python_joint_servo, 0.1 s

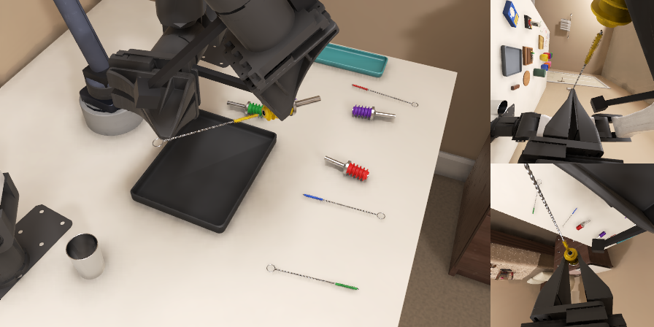R joints 41 1 86 61 86 -13, 330 -58 212, 35 41 -84, -81 58 -5, 19. L joints 71 9 139 -63 88 -91, 250 -148 211, 28 -96 9, -5 7 100, 0. Camera 509 -430 580, -34 57 -75, 86 50 -1
right.servo_j([0.722, 0.022, 1.495, 1.060, 1.495, -0.220])
right.gripper.move(0.019)
left.servo_j([1.245, 0.153, 2.434, -1.102, 1.527, -1.595])
left.gripper.move(0.000)

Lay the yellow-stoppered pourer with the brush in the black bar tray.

right.gripper.move(0.009)
left.servo_j([1.240, 0.146, 2.441, -1.110, 1.525, -1.584])
